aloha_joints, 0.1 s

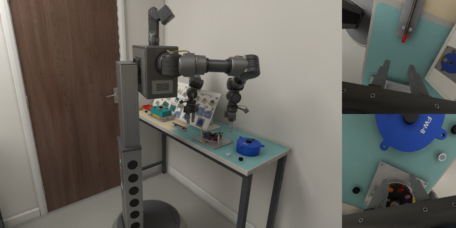R joints 91 19 -122 98 -59 -3 21, 500 -171 119, 0 0 -100, -56 -83 0, 44. L joints 82 11 -118 119 -67 -21 128, 351 106 91, 0 0 -100, 93 38 0, 39. Torso joints 908. Base. Camera -313 -1297 639, 33 89 -30, 94 -34 1
[1.430, 0.190, -2.061, 2.084, -1.172, -0.367, 2.239, 0.35, 1.595, 0.335, -2.121, 1.707, -1.033, -0.046, 0.372, 0.40, 0.908, 0.000, 0.000, 0.000]

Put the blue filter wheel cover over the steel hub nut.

[1.430, 0.190, -2.061, 2.083, -1.172, -0.367, 2.238, 0.35, 1.640, 0.408, -2.185, 1.614, -0.984, 0.040, 0.104, 0.40, 0.908, 0.000, 0.000, 0.000]
